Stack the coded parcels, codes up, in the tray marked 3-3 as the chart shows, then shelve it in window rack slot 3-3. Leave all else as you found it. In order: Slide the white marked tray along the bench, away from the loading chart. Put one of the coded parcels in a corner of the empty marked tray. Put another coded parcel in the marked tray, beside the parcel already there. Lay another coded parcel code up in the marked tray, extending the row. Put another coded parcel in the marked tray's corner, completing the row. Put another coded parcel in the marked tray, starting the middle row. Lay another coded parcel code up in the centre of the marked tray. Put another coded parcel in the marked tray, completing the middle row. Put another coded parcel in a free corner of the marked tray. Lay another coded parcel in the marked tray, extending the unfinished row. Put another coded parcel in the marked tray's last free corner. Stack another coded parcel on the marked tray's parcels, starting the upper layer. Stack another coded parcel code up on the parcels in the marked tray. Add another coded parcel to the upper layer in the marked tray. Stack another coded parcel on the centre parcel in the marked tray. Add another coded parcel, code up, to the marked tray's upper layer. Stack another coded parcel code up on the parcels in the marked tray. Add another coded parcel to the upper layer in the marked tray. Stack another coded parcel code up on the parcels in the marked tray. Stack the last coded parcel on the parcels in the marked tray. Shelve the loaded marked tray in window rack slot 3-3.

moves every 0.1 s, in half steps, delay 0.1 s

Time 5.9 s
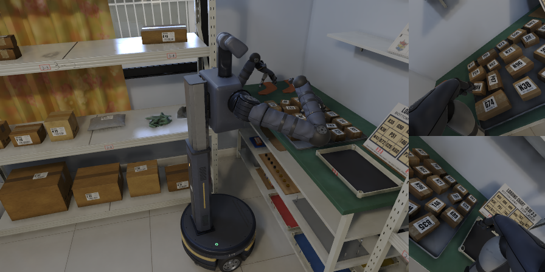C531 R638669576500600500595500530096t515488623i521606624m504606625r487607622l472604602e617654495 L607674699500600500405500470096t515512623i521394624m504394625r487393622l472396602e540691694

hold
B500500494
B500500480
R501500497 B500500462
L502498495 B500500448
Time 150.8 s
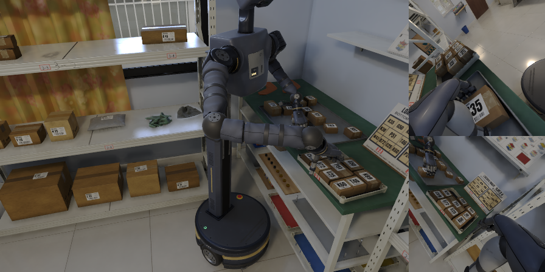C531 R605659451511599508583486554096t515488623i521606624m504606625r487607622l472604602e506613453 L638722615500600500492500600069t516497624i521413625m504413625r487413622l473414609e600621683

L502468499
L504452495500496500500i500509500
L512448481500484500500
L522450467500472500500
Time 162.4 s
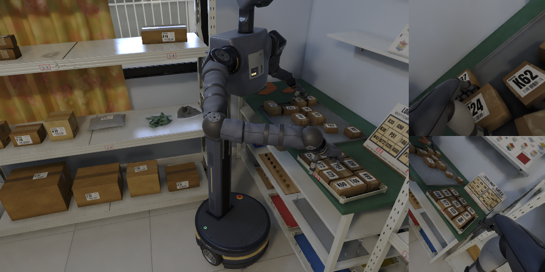C531 R605659451511599508583486554096t515488623i521606624m504606625r487607622l472604602e506613453 L677720726500600500402500481077t515500625i521408625m504407626r488406622l472406607e605635673

Lt500497500i500505500m500505500r500504500l500504501
Lt500497500i500505500m500505500r500504500l500504502
Lt500501500i500501500m500505500r500504500l500504501
Lt500498500i500502500m500500499r500507500l500506501
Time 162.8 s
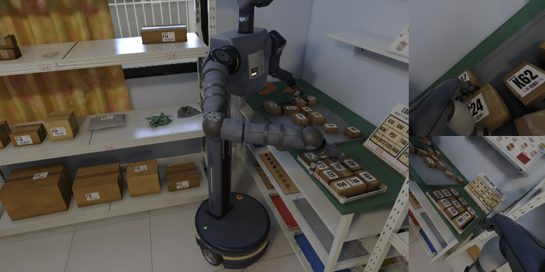C531 R605659451511599508583486554096t515488623i521606624m504606625r487607622l472604602e506613453 L677720726500600500402500481072t515499625i521412625m504412626r488411622l472410609e605635673

Lt500492500i500504500m500501499
Lt500485500i500507500r500501500
Lt500484500i500507500m500503500r500501500
L500494500t500484500i500509500m500505500
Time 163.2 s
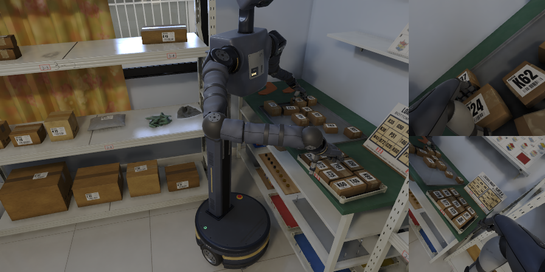C531 R605659451511599508583486554096t515488623i521606624m504606625r487607622l472604602e506613453 L677720726500600500402500481070t516497624i521413625m504412625r487413622l472414609e605635673

L500486500
L500468500t499485500
L499450498
L497428490500504500500
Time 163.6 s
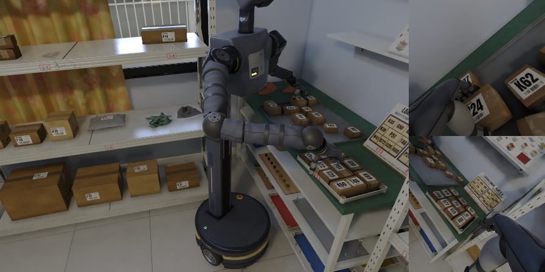C531 R605659451511599508583486554096t515488623i521606624m504606625r487607622l472604602e506613453 L677715726500600500402500481069t516497624i521413625m504413625r487413622l472414609e601634675

L493416476500506500500
L489434444499514498500
L483460413499520498500
L480476401500524500500e437508490
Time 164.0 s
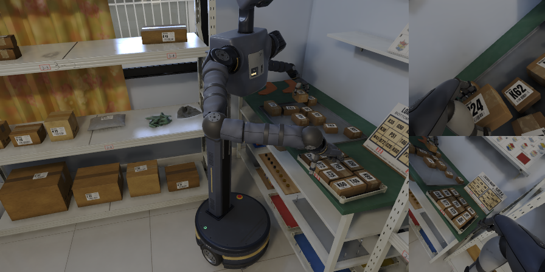C531 R605659451511599508583486554096t515488623i521606624m504606625r487607622l472604602e506613453 L675700717500600500401500488069t515497624i521414625m504413625r487413622l472414609e587628680

L480484396500526500500e447526475
L482490395498526501500e454532468
L482492395498526501500e461520476
L482494395497526499500e464508486
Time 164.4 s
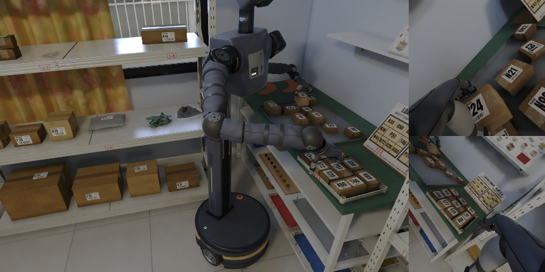C531 R605659451511599508583486554096t515488623i521606624m504606625r487607622l472604602e506613453 L670697692500600501401500510069t515497624i521414625m504413625r487413622l472414609e572632675

L480496396497524499500
L480494396500524500500
L480494396500526500500
L480496396498526501500
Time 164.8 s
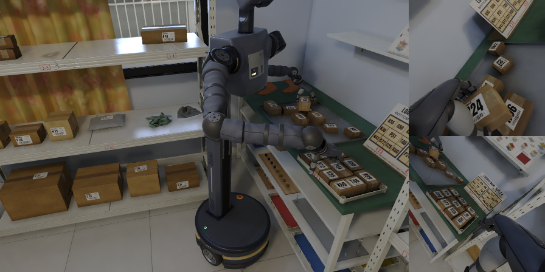C531 R605659451511599508583486554096t515488623i521606624m504606625r487607622l472604602e506613453 L665695668500600501404500529069t515497624i521414625m504413625r487413622l472414609e565633673

L478498397498526501500
L479498399498526501500
L479498399500524500500t498484500l501501500
L480498396500524500500
